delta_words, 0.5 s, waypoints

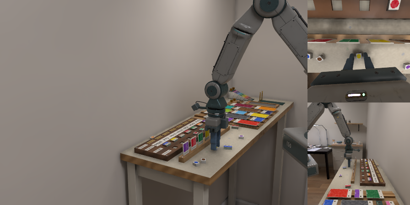R 228 492 1205, 0 100 -1, 49 1 87, 30. Base. Camera 491, -1 25 97, 100 2 0

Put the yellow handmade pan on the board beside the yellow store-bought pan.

R down 1 close 16 B500500500
